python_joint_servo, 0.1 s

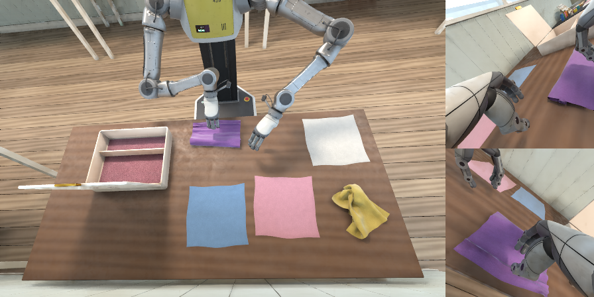R joints 43 23 -67 122 13 -107 86, 522 -4 50, -2 0 -100, 100 -6 -2, 29, tips 15 28 134, 25 73 135, 6 73 135, -12 74 132. L joints 57 66 -85 108 15 -17 67, 660 186 72, 22 -20 -95, -74 60 -30, 46, tips 14 -20 134, 25 -82 135, 7 -82 135, -12 -82 132. Torso joints 708. Base. Camera 1143 103 999, -44 -7 -89, 1 100 -9
right.servo_j([0.750, 0.407, -1.169, 2.121, 0.226, -1.865, 1.493])
right.gripper.move(0.029)
right.move_thumb(0.015, 0.028, 0.134)
right.move_index(0.025, 0.073, 0.135)
right.move_middle(0.006, 0.073, 0.135)
right.move_ring(-0.012, 0.074, 0.132)
left.servo_j([0.993, 1.153, -1.485, 1.884, 0.264, -0.303, 1.175])
left.gripper.move(0.046)
left.move_thumb(0.014, -0.020, 0.134)
left.move_index(0.025, -0.082, 0.135)
left.move_middle(0.007, -0.082, 0.135)
left.move_ring(-0.012, -0.082, 0.132)
torso.move(0.708)
base.move(0.000, 0.000, 0.000)

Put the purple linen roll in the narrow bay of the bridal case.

right.servo_j([0.757, 0.445, -1.145, 2.135, 0.255, -1.852, 1.485])
right.gripper.move(0.035)
right.move_thumb(0.014, 0.023, 0.134)
right.move_index(0.025, 0.077, 0.135)
right.move_middle(0.006, 0.077, 0.135)
right.move_ring(-0.012, 0.078, 0.132)
left.servo_j([1.024, 1.136, -1.501, 1.935, 0.288, -0.443, 1.217])
left.gripper.move(0.051)
left.move_thumb(0.013, -0.016, 0.134)
left.move_index(0.025, -0.086, 0.135)
left.move_middle(0.007, -0.086, 0.135)
left.move_ring(-0.012, -0.086, 0.132)
torso.move(0.707)
